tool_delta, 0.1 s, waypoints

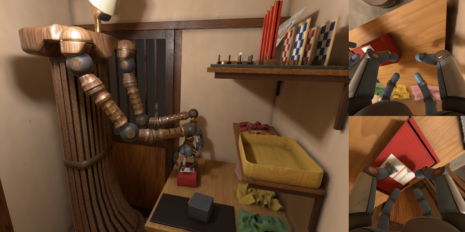R 80 704 1214, -15 99 6, -98 -16 14, 79, tips 0 -56 183, 43 0 179, 0 43 179, -43 0 179. L 176 650 1392, 5 96 -26, -23 26 94, 70, tips 0 45 179, 45 0 179, 0 -45 179, -45 0 179. Base. Camera 1624, 0 26 96, 100 -2 0

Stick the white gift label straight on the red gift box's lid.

R500504508498500500491t500511497i500500500m500500500r500500500 L501500500500500500501t500500500i500500500m500500500r500500500 B500500500
